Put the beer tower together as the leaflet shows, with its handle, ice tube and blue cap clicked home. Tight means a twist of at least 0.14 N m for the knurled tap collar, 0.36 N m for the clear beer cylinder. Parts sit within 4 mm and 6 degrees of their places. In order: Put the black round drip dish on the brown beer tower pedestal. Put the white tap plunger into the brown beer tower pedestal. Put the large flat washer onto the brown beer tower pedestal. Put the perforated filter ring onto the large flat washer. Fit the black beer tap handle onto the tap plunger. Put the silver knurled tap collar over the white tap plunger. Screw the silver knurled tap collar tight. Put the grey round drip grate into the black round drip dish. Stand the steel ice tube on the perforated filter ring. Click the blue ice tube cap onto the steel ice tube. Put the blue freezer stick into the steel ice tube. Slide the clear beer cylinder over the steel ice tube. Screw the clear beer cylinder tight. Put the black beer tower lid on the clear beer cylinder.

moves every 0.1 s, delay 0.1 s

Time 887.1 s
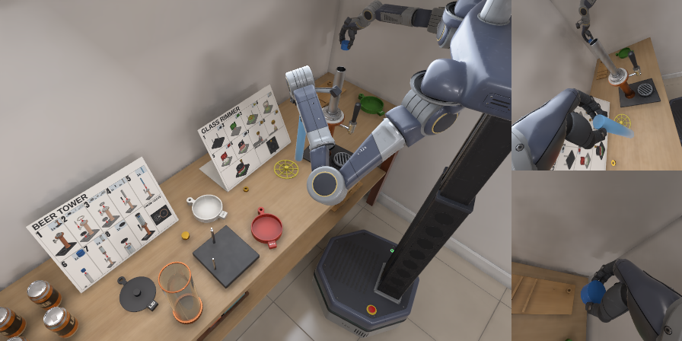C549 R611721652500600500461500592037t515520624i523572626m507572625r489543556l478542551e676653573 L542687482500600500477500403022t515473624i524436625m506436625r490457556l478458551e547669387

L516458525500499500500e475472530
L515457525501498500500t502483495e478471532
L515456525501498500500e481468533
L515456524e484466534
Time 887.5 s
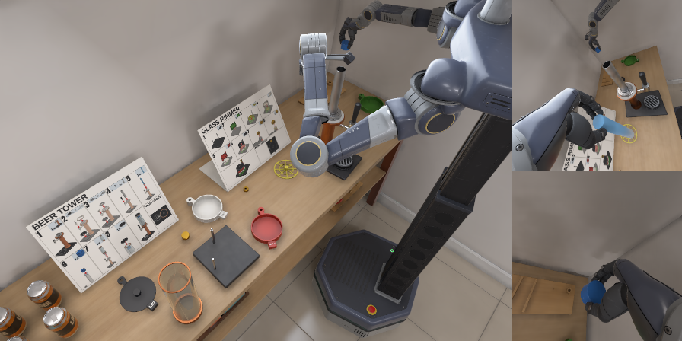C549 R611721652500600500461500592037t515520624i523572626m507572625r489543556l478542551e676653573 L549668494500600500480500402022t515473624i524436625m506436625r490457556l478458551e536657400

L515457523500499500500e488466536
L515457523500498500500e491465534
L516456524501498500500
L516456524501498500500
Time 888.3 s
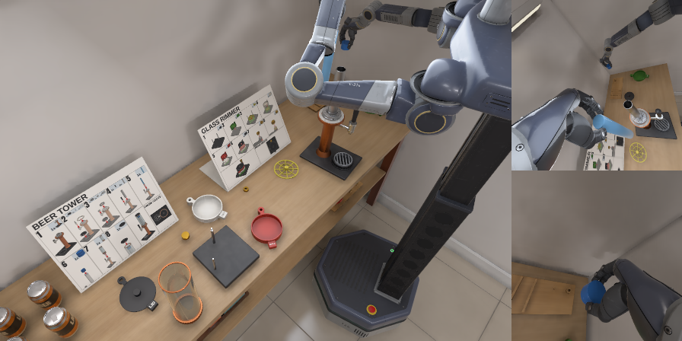C549 R611721652500600500461500592037t515520624i523572626m507572625r489543556l478542551e677653573 L563631518500600499484499401022t515473624i524436625m506436625r490457556l478458551e531626432

L523469531501498500500
L524478530
L522487527501499500500
L517497518501499500500
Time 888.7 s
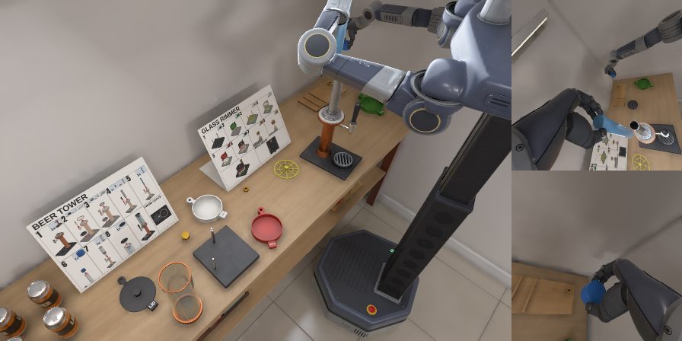C549 R611721652500600500461500592037t515520624i523572626m507572625r489543556l478542551e677653573 L573619532500600500487500401022t515473624i524436625m506436625r490457556l478458551e539613447

L511504510
L505504503
hold
hold
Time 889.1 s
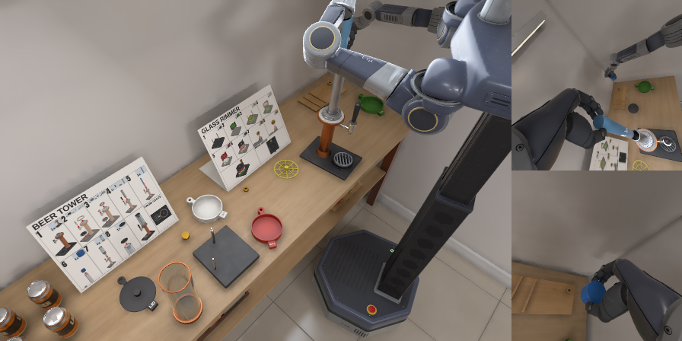C549 R611721652500600500461500592037t515520624i523572626m507572625r489543556l478542551e677653573 L577620537500600500487500401022t515473624i524436625m506436625r490457556l478458551e542612453

hold
hold
hold
hold
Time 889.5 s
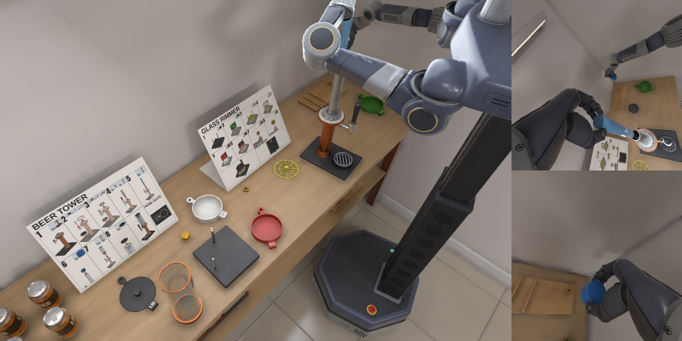C549 R611721652500600500461500592037t515520624i523572626m507572625r489543556l478542551e677653573 L577620537500600500488500401022t515473624i524436625m506436625r490457556l478458551e542612453

L500498497
L500498496
hold
hold
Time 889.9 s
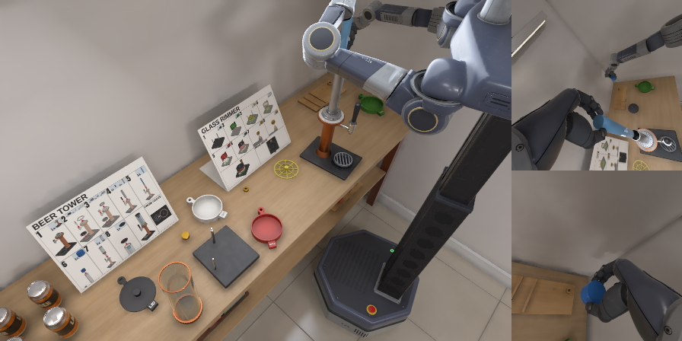C549 R611721652500600500461500592037t515520624i523572626m507572625r489543556l478542551e677653573 L577620537500600500487500401022t515473624i524436625m506436625r490457556l478458551e542612453

hold
L502502489504500500500
L502505480509500499500e484514478
L502507474512500498500e481520471
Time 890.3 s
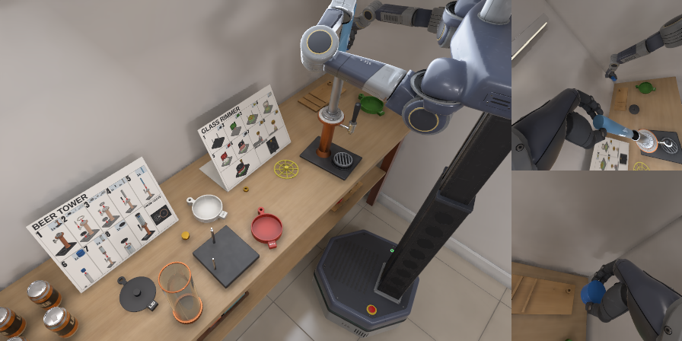C549 R611721652499600500461500592037t515520624i523572626m507572625r489543556l478542551e677653573 L577621534500600505487505401022t515473624i524436625m506436625r490457556l478458551e541613451

L502507472512500498500e483521470
R500498497 L502506477509500499500e488520477
L502506485506500499500e493516485
L502505492
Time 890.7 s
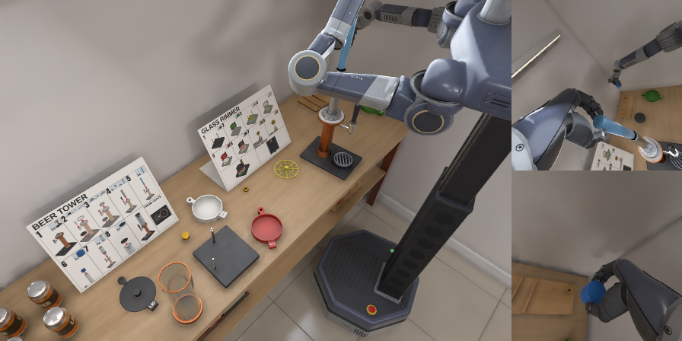C549 R611720651500600500460500592037t515520624i523572626m507572625r489543556l478542551e677653573 L577624525502598520488520403022t515473624i524436625m506436625r490457556l478458551e533622438

L501504495
L500502494
L500500492
L501499498497500501500
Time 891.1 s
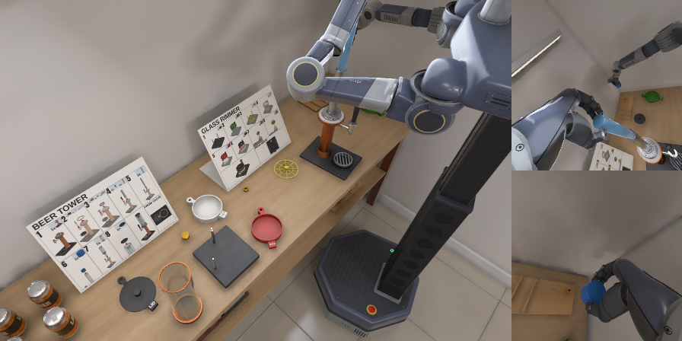C549 R611721652499600500461500592037t515520624i523572626m507572625r489543556l478542551e677653573 L578626523503598521488521403022t515473624i524436625m506436625r490457556l478458551e532625435

L502498506494500501500
L503498514491500501500
Ri498477492m499479492 L504498519490500501500
L504499519490500502500
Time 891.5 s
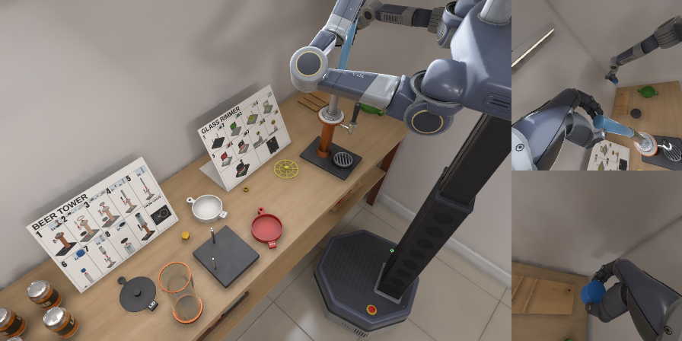C549 R611721652500600500461500592037t515520624i523572626m507572625r489543556l478542551e677653573 L578626527502599511488511401022t515473624i524436625m506436625r490457556l478458551e534620440

L503499516492500502500
L502501510495500501500
L501503504
Lt503483495i498510497
